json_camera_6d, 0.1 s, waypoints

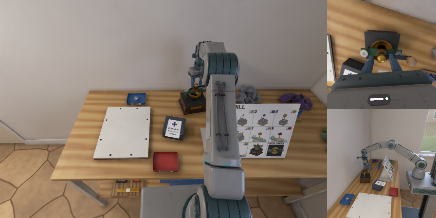R 198 -148 942, -1 66 75, 94 -25 23, 44. Base. Head -3 49. Camera 800, 0 -66 -75
{"arm": {"position": [0.198, -0.148, 0.942], "rotation": [-0.345, -0.709, 0.615, 0.939, -0.253, 0.235], "gripper": 0.044}, "base": [0.000, 0.000, 0.000], "head": [-0.051, 0.849]}

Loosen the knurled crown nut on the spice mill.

{"arm": {"position": [0.198, -0.147, 0.943], "rotation": [-0.354, -0.703, 0.617, 0.935, -0.265, 0.235], "gripper": 0.004}, "base": [0.001, 0.000, 0.000], "head": [-0.057, 0.837]}
